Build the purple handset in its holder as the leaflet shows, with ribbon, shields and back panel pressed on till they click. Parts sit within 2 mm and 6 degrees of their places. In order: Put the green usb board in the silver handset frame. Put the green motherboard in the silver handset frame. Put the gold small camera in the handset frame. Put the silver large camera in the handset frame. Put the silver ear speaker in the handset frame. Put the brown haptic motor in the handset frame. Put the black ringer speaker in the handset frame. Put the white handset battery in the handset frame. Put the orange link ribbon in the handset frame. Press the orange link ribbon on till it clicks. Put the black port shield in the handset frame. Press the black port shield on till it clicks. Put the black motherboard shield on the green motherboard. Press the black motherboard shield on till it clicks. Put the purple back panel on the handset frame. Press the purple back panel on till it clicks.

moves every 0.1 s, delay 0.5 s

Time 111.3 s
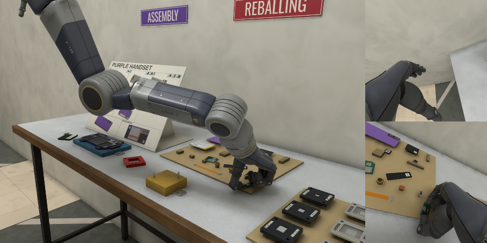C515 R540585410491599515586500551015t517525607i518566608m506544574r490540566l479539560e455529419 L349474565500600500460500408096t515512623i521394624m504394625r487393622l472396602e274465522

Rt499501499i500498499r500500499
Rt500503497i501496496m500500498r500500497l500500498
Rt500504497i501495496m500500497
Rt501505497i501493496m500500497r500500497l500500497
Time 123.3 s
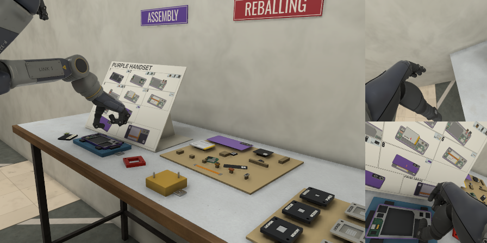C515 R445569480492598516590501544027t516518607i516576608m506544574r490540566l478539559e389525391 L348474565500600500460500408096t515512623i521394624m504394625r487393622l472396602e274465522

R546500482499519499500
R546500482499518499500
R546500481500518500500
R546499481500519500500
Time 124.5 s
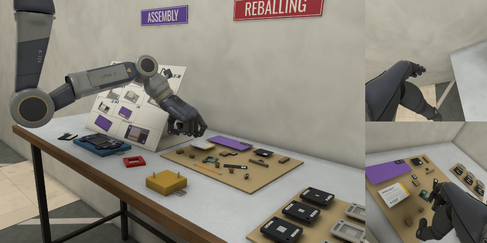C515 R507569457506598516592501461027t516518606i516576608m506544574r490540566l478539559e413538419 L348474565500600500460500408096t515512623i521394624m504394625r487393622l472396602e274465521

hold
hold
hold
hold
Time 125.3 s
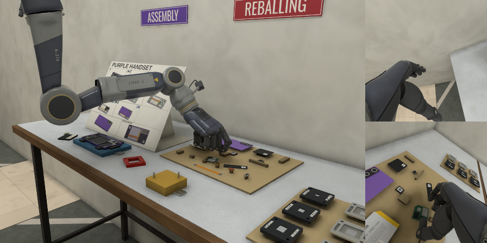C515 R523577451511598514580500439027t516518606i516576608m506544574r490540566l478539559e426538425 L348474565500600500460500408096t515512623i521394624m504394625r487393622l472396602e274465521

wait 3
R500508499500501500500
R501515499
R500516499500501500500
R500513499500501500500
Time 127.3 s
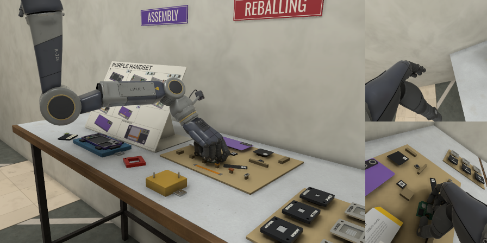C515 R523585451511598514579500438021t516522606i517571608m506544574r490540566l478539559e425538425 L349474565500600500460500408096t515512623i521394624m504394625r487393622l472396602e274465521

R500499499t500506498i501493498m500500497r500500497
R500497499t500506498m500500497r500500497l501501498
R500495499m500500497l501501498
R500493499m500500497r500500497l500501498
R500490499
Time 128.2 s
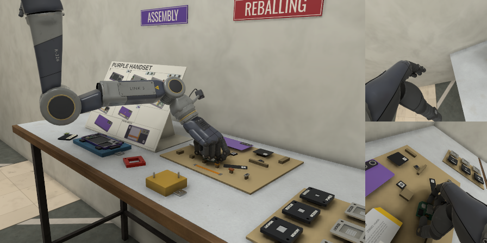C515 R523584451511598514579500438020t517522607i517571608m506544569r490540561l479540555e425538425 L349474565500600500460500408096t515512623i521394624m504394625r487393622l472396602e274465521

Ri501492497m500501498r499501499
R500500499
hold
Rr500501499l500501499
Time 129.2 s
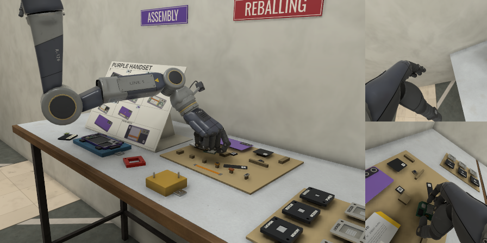C515 R523578451511598514579500438021t517522607i517571608m506545563r490542556l478542551e426538425 L349474565500600500460500408096t515512623i521394624m504394625r487393622l472396602e274465521

R499510499
R499511499
R500509499
R500506499
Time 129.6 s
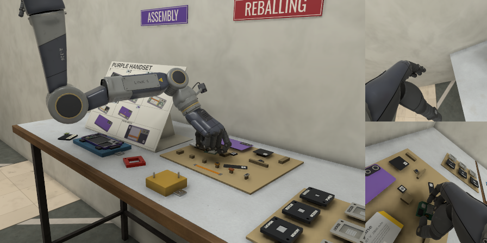C515 R524579453508599509579500438021t517522607i517571608m506545563r490542556l478542551e429538427 L349474565500600500460500408096t515512623i521394624m504394625r487393622l472396602e274465521

R500503499
hold
hold
R500500499
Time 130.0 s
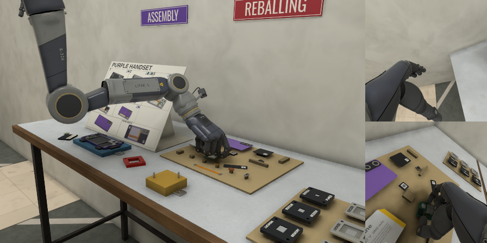C515 R524584453508599509579500438021t517522607i517571608m506545563r490542556l478542551e429538427 L348474565500600500460500408096t515512623i521394624m504394625r487393622l472396602e274465521

hold
hold
Rt499504498i501494498
Rt499502499i500498499
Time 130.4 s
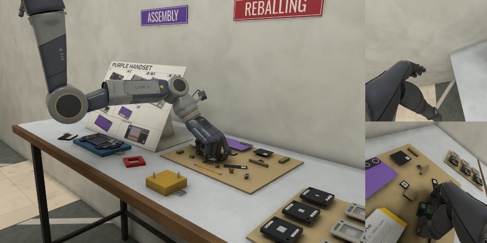C515 R524585453508599509579500438021t517522607i517571608m506545563r490542556l478542551e429538427 L349474565500600500460500408096t515512623i521394624m504394625r487393622l472396602e274465521

Rt500499500i500501500
Rt500497500i500502500
Rt499496500i500504500
Ri499505500m500499504r500498502l500499501
Rm500500506r500498506l501498505
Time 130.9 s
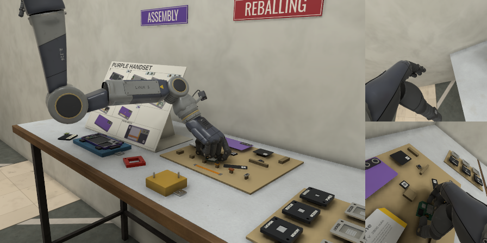C515 R524585453508599509579500438021t517522607i517571608m506545563r490542556l478542551e429538427 L349474565500600500460500408096t515512623i521394624m504394625r487393622l472396602e274465521

Rm500500506l500499503
Rm500500506l501498505
R499498499m500499505r500500502l500499504
R499496499m500499504r500500502
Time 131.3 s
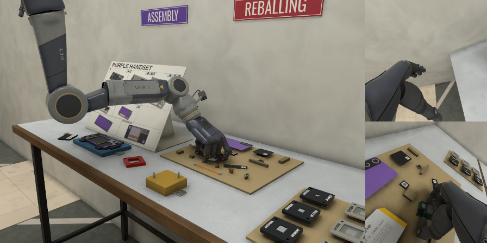C515 R524585453508599509579500438025t517519607i517574608m506545563r490542556l478542551e429538427 L348474565500600500460500408096t515512623i521394624m504394625r487393622l472396602e274465521

R500494499r500500502
R500493499m500500501r500500502l501500502
R500490500m500500501r500500502
R500490500r500500502
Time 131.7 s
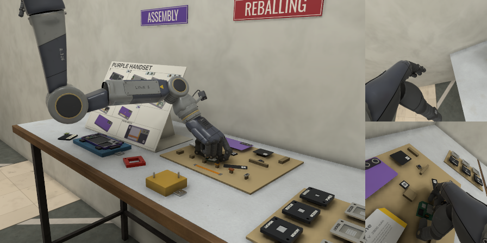C515 R524585453508599509579500438027t516518607i516576608m506544571r490540562l478540556e429538427 L349474565500600500460500408096t515512623i521394624m504394625r487393622l472396602e274465521

R500493499
hold
hold
hold
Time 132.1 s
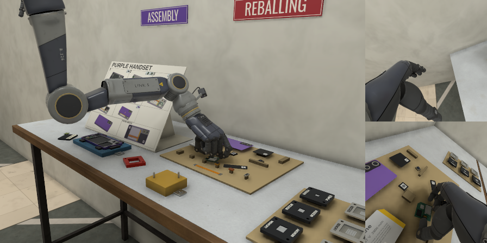C515 R524582453508599509579500438027t516518607i516576608m506543574r490540564l479539559e429538427 L349474565500600500460500408096t515512623i521394624m504394625r487393622l472396602e274465521

R500496499501497499500
R500491499502493499500
R500489499503490498500
R500492499503490498500
R499498499502494499500
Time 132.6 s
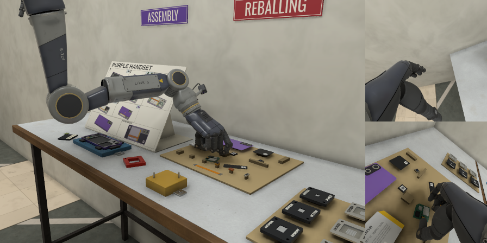C515 R524580453508599509579500438027t516518607i516576608m506543574r490540566l479539560e429537427 L348474565500600500460500408096t515512623i521394624m504394625r487393622l472396602e274465521

R500502500
R500503499
hold
hold
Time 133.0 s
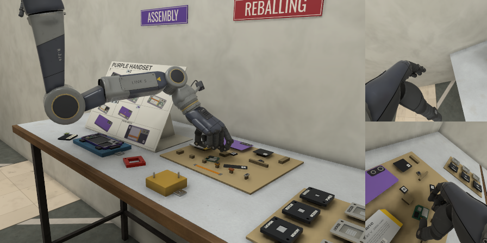C515 R524577453508599513584500446027t516518607i516576608m506543574r490540566l479539560e427538425 L349474565500600500460500408096t515512623i521394624m504394625r487393622l472396602e274465521

hold
R499508499
R499516500
R500517500500499500500
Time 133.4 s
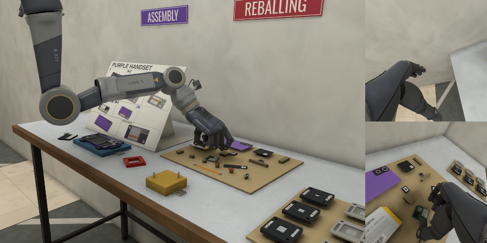C515 R524577453508599515587500450027t516518607i516576608m506543574r490540566l479539560e425538425 L348474565500600500460500408096t515512623i521394624m504394625r487393622l472396602e274465521

R500513499
R500509499
R500505499
hold
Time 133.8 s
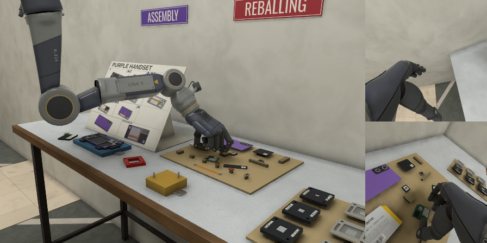C515 R524578453509599515587500450027t516518607i516576608m506543574r490540566l479539560e425538425 L348474565500600500460500408096t515512623i521394624m504394625r487393622l472396602e274465521

hold
Rt501504500i501496500
Rt501505500i501495500
Ri501495500
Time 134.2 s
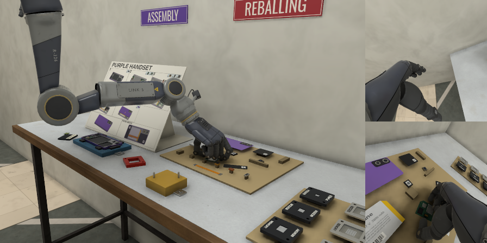C515 R524585453508599515587500451027t516518607i516576608m506543574r490540566l479539560e424538424 L349474565500600500460500408096t515512623i521394624m504394625r487393622l472396602e274465521

Ri500495500
Ri500495500
Rt500497500i500499500
Rt499500499i500498498m500500499r500500499l500500499
Rt500503499i501496498m500500497r500500497l500500497
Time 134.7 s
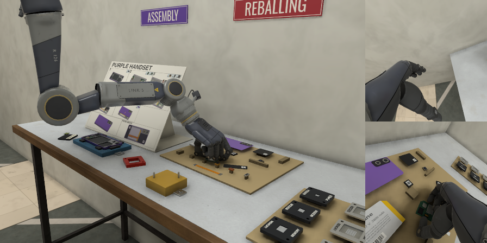C515 R524585453508599515587500451023t516521607i517573608m506543574r490540566l479539560e424538424 L348474565500600500460500408096t515512623i521394624m504394625r487393622l472396602e274465521

Rt500507498i501493497
R500498499m500500497r500500497
R500497499i501492498m500500497r500500497l501501497
R500495499m500500497
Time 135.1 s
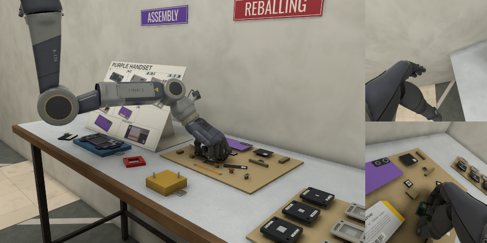C515 R524585453508599515587500451021t517521607i517569608m506543574r490540566l479539560e424538424 L348474565500600500460500408096t515512623i521394624m504394625r487393622l472396602e274465521

R500493499m500500497r500500497
R499490499m500500497r500501497l500500498
R499489500
R500489500m500500497r500501497l500500498
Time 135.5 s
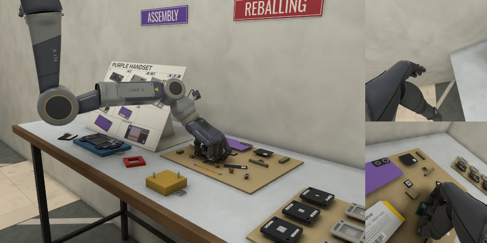C515 R524585453508599515587500451020t517522607i517570608m506543571r490540562l479539557e424538424 L348474565500600500460500408096t515512623i521394624m504394625r487393622l472396602e274465521

R500490499
R500494499
Rm500501498r499501499l500501499
hold
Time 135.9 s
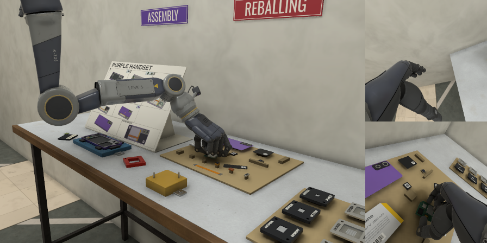C515 R524581453508599515587500451020t517522607i517570608m506543567r490541559l479540554e424538424 L349474565500600500460500408096t515512623i521394624m504394625r487393622l472396602e274465521

hold
R500501499499500501500
R501502499
R501504499499500501500
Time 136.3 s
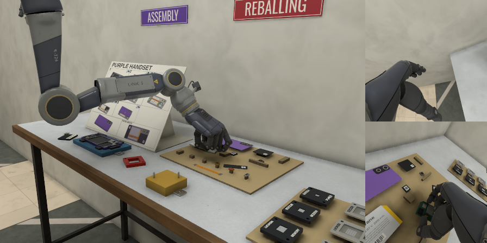C515 R524578453508599515587500451020t517522607i517570608m506543565r490541557l479540552e425538425 L348474565500600500460500408096t515512623i521394624m504394625r487393622l472396602e274465521

R500506499
R500509499
R500511499
R500510499
R499507499
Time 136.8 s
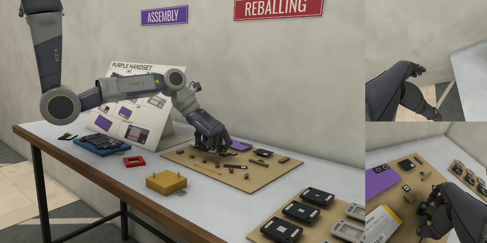C515 R524579453507599514587500451020t517522607i517570608m506544563r490542556l478541552e426538425 L348474565500600500460500408096t515512623i521394624m504394625r487393622l472396602e274465521

R499504499
R500503499
hold
hold
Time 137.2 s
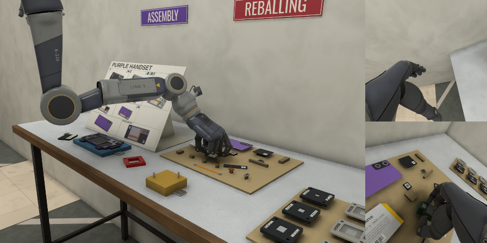C515 R524583453507599513587501451020t517522607i517570608m506544563r490542556l478541552e426538425 L348474565500600500460500408096t515512623i521394624m504394625r487393622l472396602e274465521

hold
Rt500503499i501496498
Rt500501500i500499500
Rt500498500i500502500
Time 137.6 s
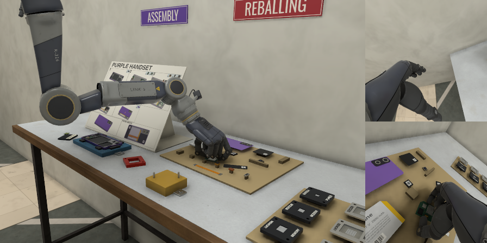C515 R524585453507599513587501451020t517522607i517570608m506544563r490542556l478541552e425538425 L349474565500600500460500408096t515512623i521394624m504394625r487393622l472396602e274465521

Rt499497500i499503500
Rt499495500i499505500
Rt499497500i499505500m500499504r500499502l500499502
Ri500504500
Ri500503500
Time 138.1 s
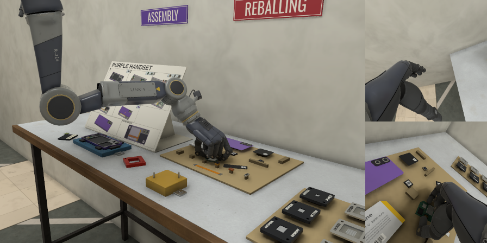C515 R524585453507599513587500451020t517522607i517570608m506544563r490542556l478541552e425538425 L348474565500600500460500408096t515512623i521394624m504394625r487393622l472396602e274465521

R500499499i500503500r500500502
R500497499i500501500l501500501
R500495500m500500502r500500502l501500502
R500493500i500499500m500500504r500499503
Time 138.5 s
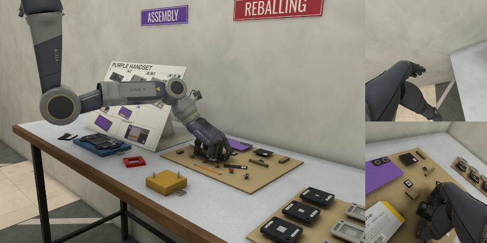C515 R524585453507599513587500451027t516517607i516575608m506544565r490541557l478541553e425538425 L348474565500600500460500408096t515512623i521394624m504394625r487393622l472396602e274465521

R500492499m500500505r500498503
R500490499i500499499m500500505r500499503l500500502
R499491499
Rr500500502
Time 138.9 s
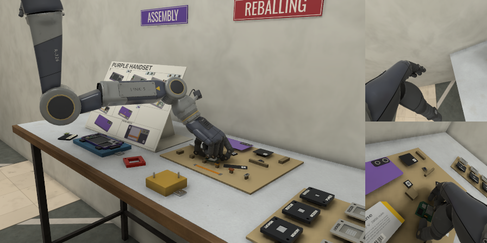C515 R524584453507599513587500451028t516517607i516578608m506543567r490541560l478540554e425538425 L349474565500600500460500408096t515512623i521394624m504394625r487393622l472396602e274465521

R500499499r500500502l500500502
hold
Rr500501501
R500495499501500499500r500501501l501499501
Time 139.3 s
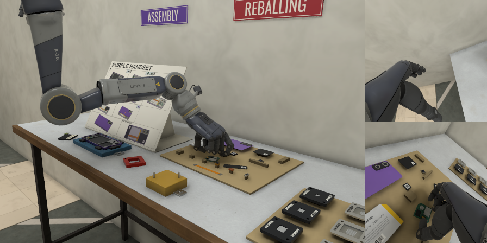C515 R524581453507599513587500451027t516517607i516577608m506543572r490539563l478540556e426538425 L348474565500600500460500408096t515512623i521394624m504394625r487393622l472396602e274465521

R499488499502500499500
R498488499502500499500
R499496499
R500502499
hold
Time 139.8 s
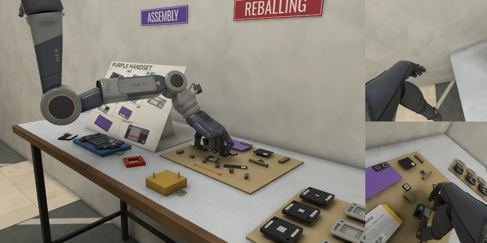C515 R524580453507599513587500451027t516517607i516576607m506543574r490540565l478540559e426538425 L349474565500600500460500408096t515512623i521394624m504394625r487393622l472396602e274465521

R500501499
hold
hold
R499508499
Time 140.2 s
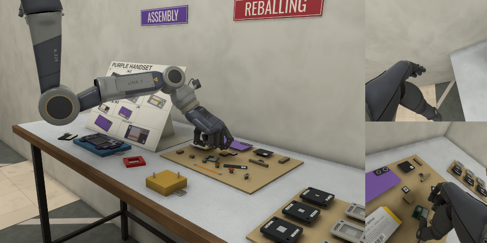C515 R524577453508598515587500451027t516517607i516576607m506543574r490540566l479539559e425538425 L348474565500600500460500408096t515512623i521394624m504394625r487393622l472396602e274465521

R499516499
R500517499
R500513500
R500509500
R500505499
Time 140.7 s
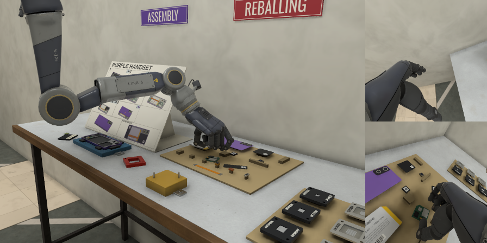C515 R524577453508598515587500451027t516517607i516576607m506543574r490540566l479539559e425538425 L349474565500600500460500408096t515512623i521394624m504394625r487393622l472396602e274465521

hold
hold
Rt501505499i501496500
hold
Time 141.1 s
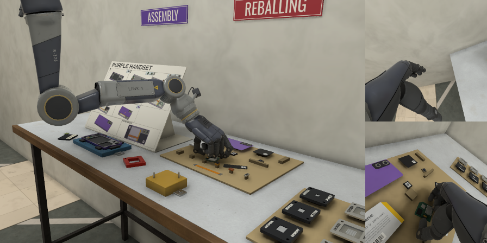C515 R524584453508598515587500451027t516517607i516576607m506543574r490540566l479539559e424538424 L349474565500600500460500408096t515512623i521394624m504394625r487393622l472396602e274465521

Ri501495500
Rt500503500i500495500
Ri500495500
Rt500498500i499500500
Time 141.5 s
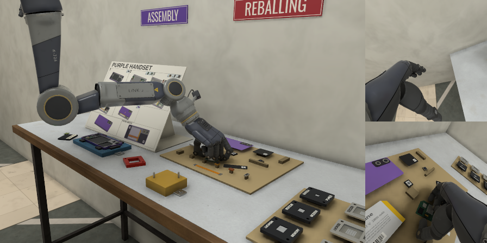C515 R524585453508598515587500451027t516517607i516576607m506543574r490540566l479539559e424538424 L348474565500600500460500408096t515512623i521394624m504394625r487393622l472396602e274465521

Rt500499499i500498499
Rt500502499i501496498m500500497r500500497l500500498
Rt500506499i501493498
R500499499m500500497r500500497l501500497
R500497499m500500497r500500497
